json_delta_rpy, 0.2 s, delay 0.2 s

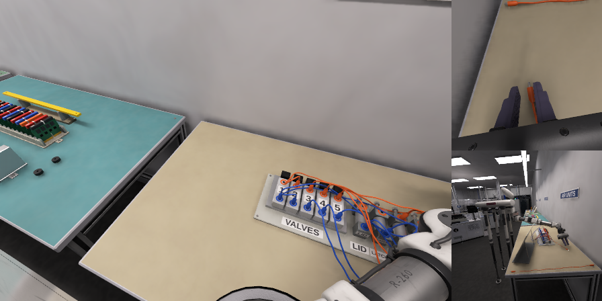R 859 -574 60, 22 -63 -74, -95 -32 0, 21. Base. Camera 246 32 593, 67 29 -69, 39 -92 0

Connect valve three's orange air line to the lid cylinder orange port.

{"arm": {"position": {"x": -1.6, "y": 0.8, "z": -22.8}, "rotation": {"roll": -0.9, "pitch": 0.1, "yaw": 0.2}}}
